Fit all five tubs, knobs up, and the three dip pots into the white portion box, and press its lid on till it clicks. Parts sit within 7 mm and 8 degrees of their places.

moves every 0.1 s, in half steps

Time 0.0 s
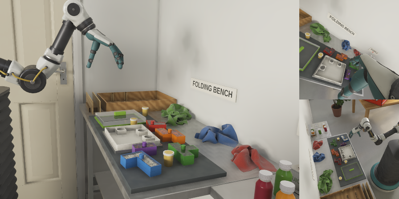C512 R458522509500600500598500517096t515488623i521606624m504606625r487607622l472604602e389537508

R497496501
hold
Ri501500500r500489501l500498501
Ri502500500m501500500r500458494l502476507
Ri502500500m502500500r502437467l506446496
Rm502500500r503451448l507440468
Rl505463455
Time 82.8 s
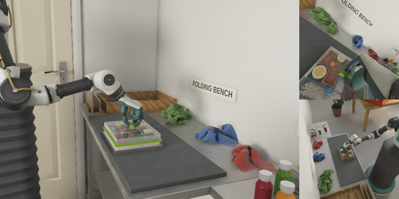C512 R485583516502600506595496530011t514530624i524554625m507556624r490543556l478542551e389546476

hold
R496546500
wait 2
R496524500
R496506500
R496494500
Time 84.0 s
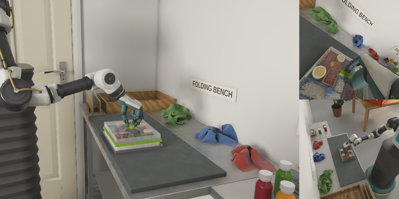C512 R485582515501600506595498530011t515530624i525555626m507556625r490543556l478542551e388546474

hold
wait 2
R497490501t501512497i498494498m499494498
R497488501t500501500i500499500m500499500
Rt500498500i500502500m500502500
R497488501t500497499i500504499m500504499
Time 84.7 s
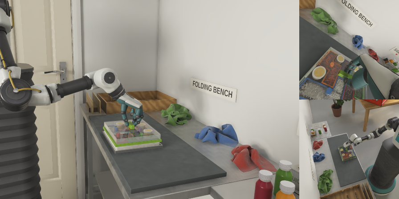C512 R485581516501600506595497530014t514528625i525556626m507557626r490543556l478542551e388546474

R497484501t501493499i501513499m500511499r500499502l500499501
R498472499t501481500i500524500m500519500r500497503l500499502
R496452498t500481500m500523500r500497504l501498505
R490432498t500488500i499516500m499517500r500499506l501499503
R472418494496500500500i499508500l501498505
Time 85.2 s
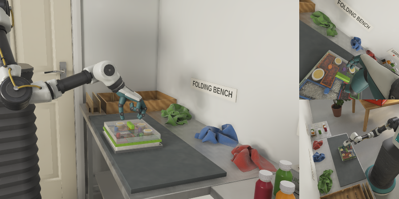C512 R484573515501600506595497530059t515509624i525581626m507583625r490540561l478540555e390544471

R457414490493500501500r500499503
R447414485490500502500r500500502
R451420487492500503500r500500502l500500502
R468440493
R484464497
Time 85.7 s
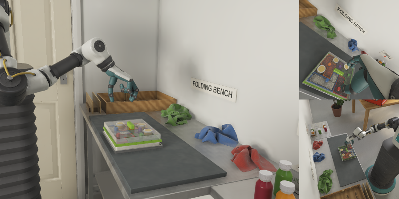C512 R474554512501600500595499530063t515508624i524586626m506585625r490540565l478539559e392535458

R497484501
R499494502
hold
hold
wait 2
R501498503
